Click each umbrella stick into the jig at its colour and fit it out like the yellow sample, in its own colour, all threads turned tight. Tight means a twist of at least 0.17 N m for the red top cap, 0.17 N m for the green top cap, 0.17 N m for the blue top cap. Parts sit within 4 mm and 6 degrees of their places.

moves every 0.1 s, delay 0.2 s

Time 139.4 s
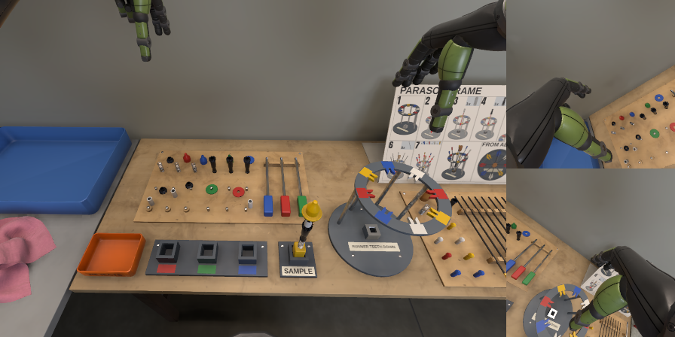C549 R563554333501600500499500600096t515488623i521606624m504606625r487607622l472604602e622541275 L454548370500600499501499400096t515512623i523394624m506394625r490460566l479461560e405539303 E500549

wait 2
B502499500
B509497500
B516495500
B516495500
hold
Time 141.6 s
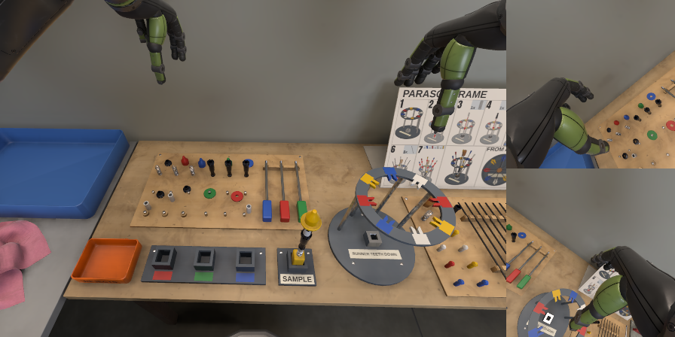C549 R563554333501600500499500600096t515488623i521606624m504606625r487607622l472604602e623541275 L459561367497600500483499401076t515499624i524410625m506406625r490460566l479461560e402546303 E500549

L524542482500518501500t500488500i500512500m500512500e497523498
L524542483500518501500t500490500i500505500m500512500e498520498
L525543483500518500500t500491500i500505500m500505500
L525544483500518500500t500498500i500504500m500505500
L525543484500518500500t500497500
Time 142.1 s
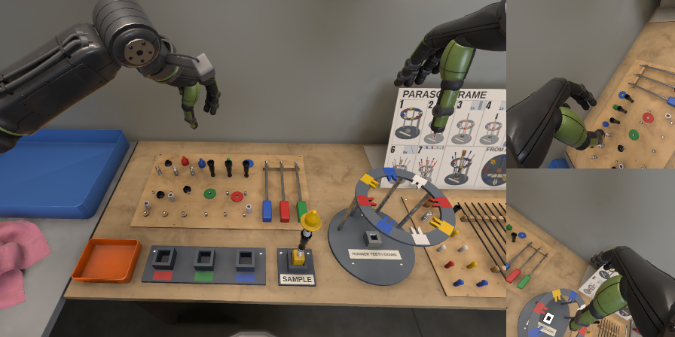C549 R563555333501600500499500600096t515488623i521606624m504606625r487607622l472604602e623541275 L473585358495600502452500412040t515481624i524426625m506426625r490460566l479461560e399559302 E500549

L524542485500518499500t500496499m500504499
L524542486499518499500t501483496i499508498m500508497r500500497l500500498
L524542487499518498500t500496499i500502499m500502499r500500499l501500500
L523541489498518498500t500504501i500498500m500498501r500500501
L521539491498517498500l500500501e512516502
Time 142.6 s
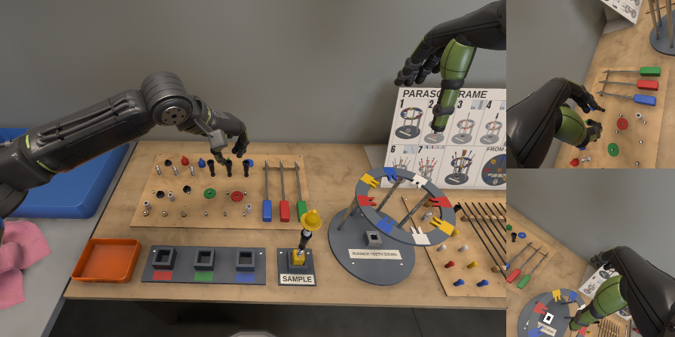C549 R563554333501600500499500600096t515488623i521606624m504606625r487607622l472604602e623541275 L486608351496600503425499434020t516469622i523434624m506433623r490460565l479461559e402572301 E500549

L520536492498517498500e513515502
L518533493497517498500
L518532494496518498500
L517529496495518498500
L515526498494517498500
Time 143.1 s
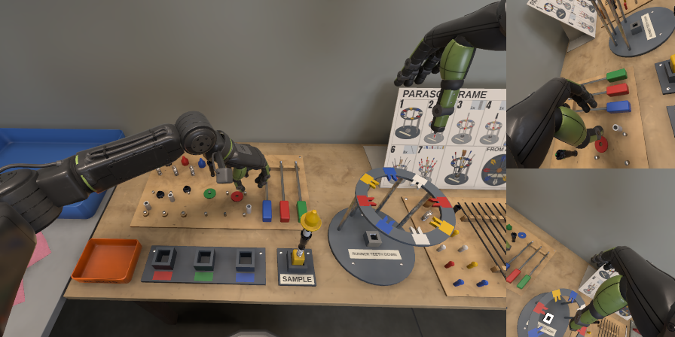C549 R563555333501600500499500600096t515488623i521606624m504606625r487607622l472604602e622541275 L498629346500600498408499462031t515477624i524430625m506430625r490460566l479461560e409582302 E500549

L513522500494517498500
L511517501494517499500
L509515500494515499500
L506512500496511499500
L502510499498506499500
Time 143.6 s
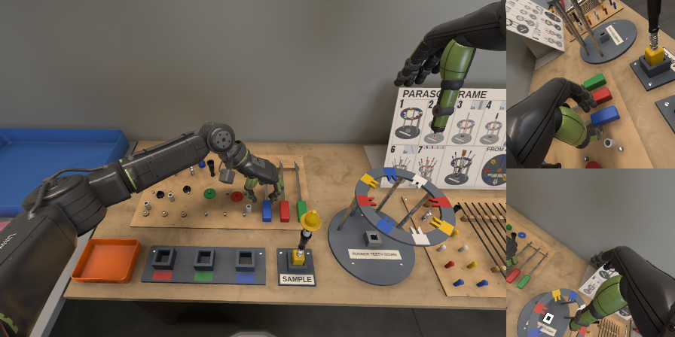C549 R563555333501600500499500600096t515488623i521606624m504606625r487607622l472604602e622541275 L506642346500599486400499493032t515477624i524430625m506430625r490460566l479461560e423588305 E500549

L499505499500503500500
L499501499500501500500
hold
hold
L499499499
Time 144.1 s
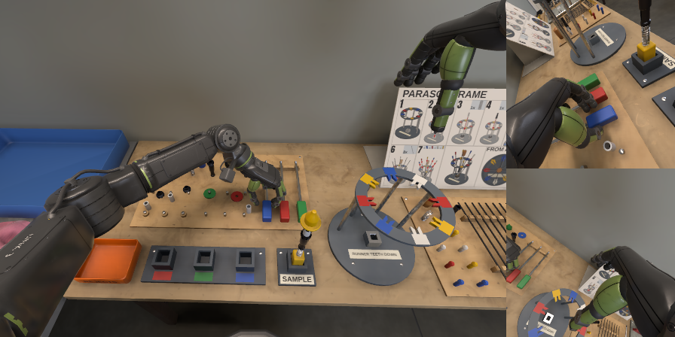C549 R563555333501600500499500600096t515488623i521606624m504606625r487607622l472604602e622541275 L507646346500598483400500501032t515477624i524430625m506430625r490460566l479461560e430590306 E500549

hold
L498498499
hold
L498498499
hold
L499499499
hold
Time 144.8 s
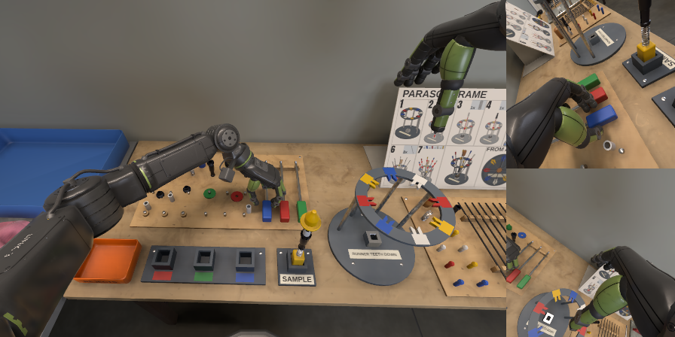C549 R563555333501600500499500600096t515488623i521606624m504606625r487607622l472604602e622541275 L506646346500599483400500501032t515477624i524430625m506430625r490460566l479461560e429590306 E500549

L501500499
L504502500
L504505501500500501500t500496500m500501500
L501508500t501489498i500504500m500505499r500500498l500500498
L499509499t500495499i500501500m500502499r500500499l501500500
L499510499t501489497i499506499m500506498r500500498l501500498
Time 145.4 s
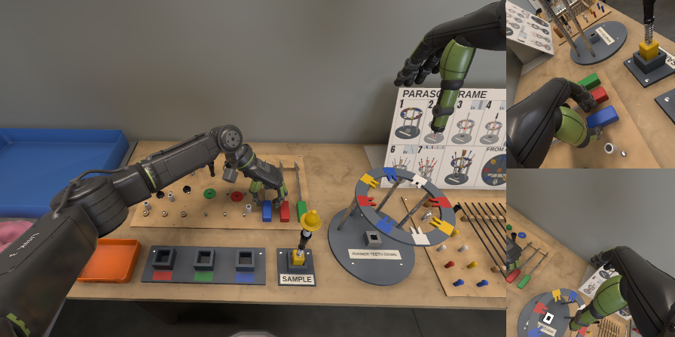C549 R563555333501600500499500600096t515488623i521606624m504606625r487607622l472604602e622541275 L508648346499598483400499501029t515475624i524430625m506430625r490460566l479461560e431591306 E500549

L498508499t499505501i500500501m501499501r500500501l500500501
L496507499t499506502i500499501l500500501
L495508499t498507502
L496506499t499503501m500499501
L499503499t500494500i500506500
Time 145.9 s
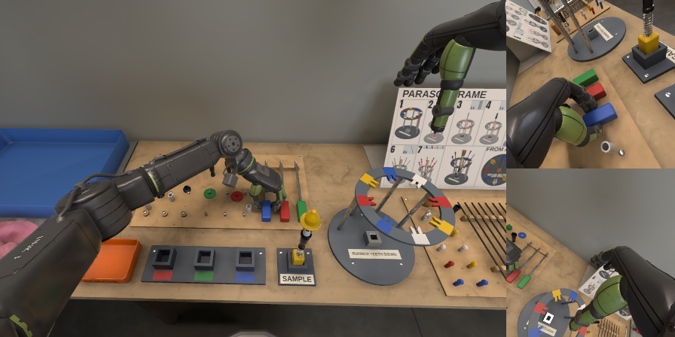C549 R563555333501600500499500600096t515488623i521606624m504606625r487607622l472604602e622541275 L507652347499599483400499501026t515474624i523432626m507433625r490460566l479461559e433592306 E500549

Lt500492499
Lt500492500i500507500
L499499499t501494499i500504499m499503499
Lt502485495i499508497m499508497r500500498l500500498
Lt503476491i498512495m499511496r500500497
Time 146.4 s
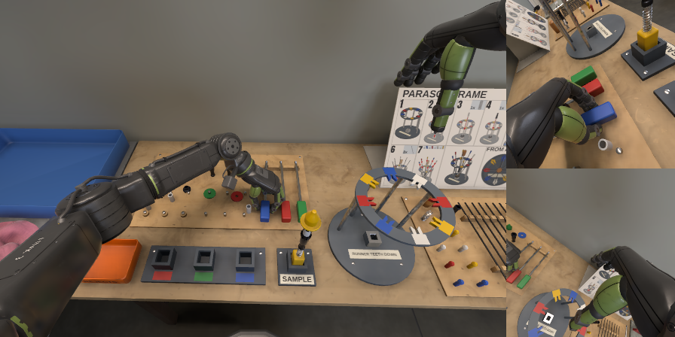C549 R563555333501600500499500600096t515488623i521606624m504606625r487607622l472604602e622541275 L507653346499598483400499501023t515472625i524435627m507432626r490460566l479461560e432593305 E500549

Lt503475491i498514495m500511496l501500497
Lr500500497
Lr500500497l501499497
Lr500500497
Lr500500497l500500498
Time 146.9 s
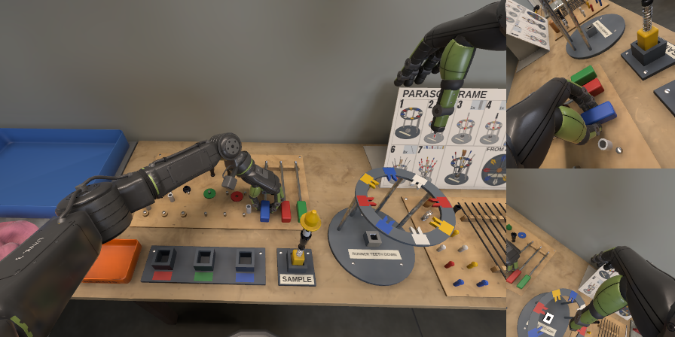C549 R563555333501600500499500600096t515488623i521606624m504606625r487607622l472604602e622541275 L507653346499598483400499501020t515470624i524435626m507434625r490460562l479461556e433593305 E500549

Lr500500497l500500498
L500498499
Lr499499498l500499498
hold
hold
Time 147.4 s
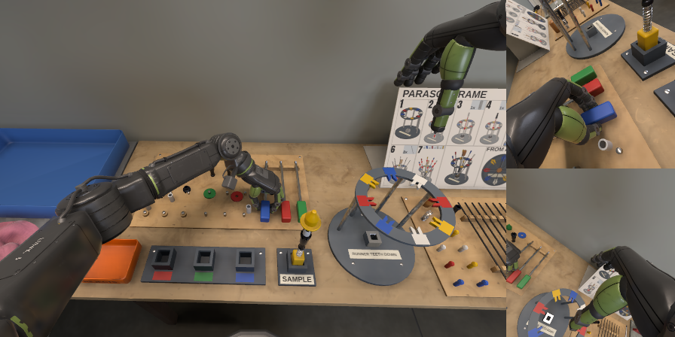C549 R563555333501600500499500600096t515488623i521606624m504606625r487607622l472604602e622541275 L507653346499598483400499501020t515470624i524435626m507434625r491460558l479460553e433593305 E500549

L499487499i498514495r500499499l500499499
L499477498501501500500e492489504
L499481497506501500500e487491502
L499492494511500500500t502475491r500498499e483497498
L499497491515499499500
L500498489518499499500
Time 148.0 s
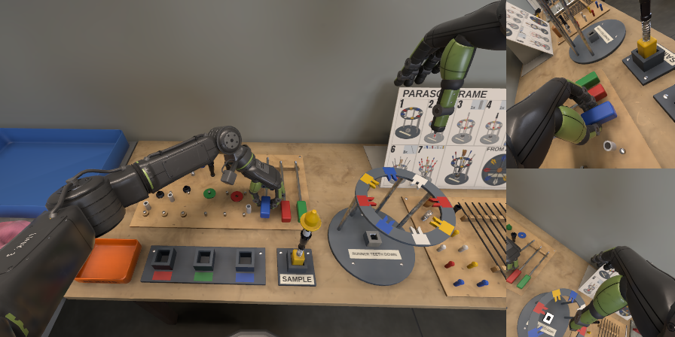C549 R563554333501600500499500600096t515488623i521606624m504606625r487607622l472604602e622541275 L507647346499599486400499502020t515471625i524436625m507435625r490459557l478458551e429590306 E500549

L500498488519499499500
L499497487518499500500
L499496488518499500500
L499496488519499500500
L497496487519498500500
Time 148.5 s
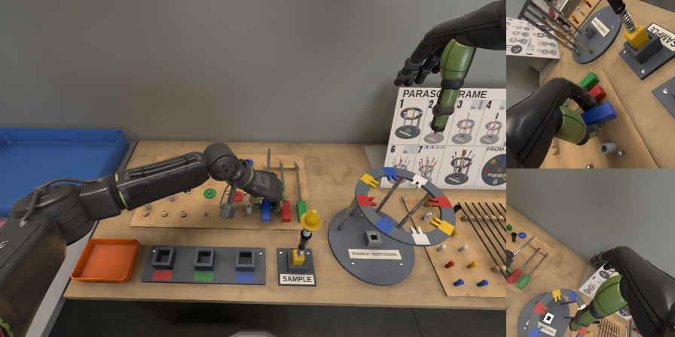C549 R563554333501600500499500600096t515488623i521606624m504606625r487607622l472604602e622541275 L507646342499598518400499500020t514471624i524436625m507434625r490457556l478458551e417591302 E500549

L496494486519498500500
L495493485519498500500
L494492485519498500500t504475491
L493492483519498501500
L492491481519498501500
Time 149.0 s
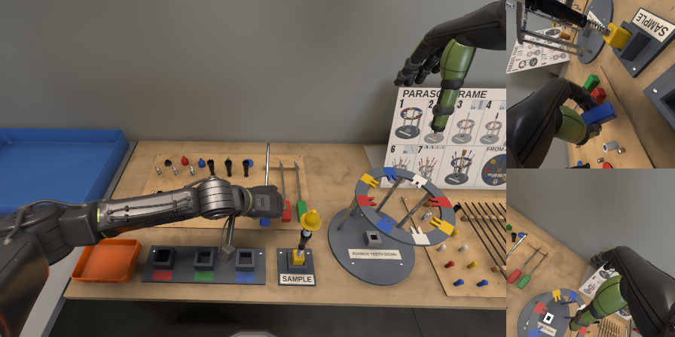C549 R563554333501600500499500600096t515488623i521606624m504606625r487607622l472604602e622541275 L506644336498586550400499497020t514471624i524436625m507434625r490457556l478458551e410597295 E500549

L491491478520499501500
L490491476520499501500
L489492473520500501500
L488493472519501501500
L488494471519502501500e487511470
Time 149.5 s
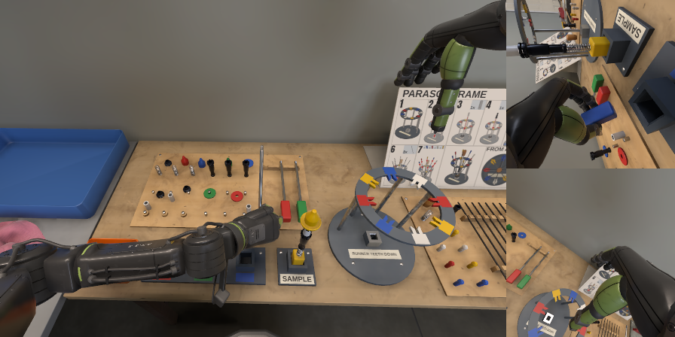C549 R563554333501600500499500600096t515488623i521606624m504606625r487607622l472604602e622541275 L502639327495564577400500494020t515470624i524436625m507434625r490457556l478458551e406607282 E500549

L488495470519502501500e486508469
L488498470520503500500e486506467
L489501472519503500500
L492506479515503500500
L495508488511503500500
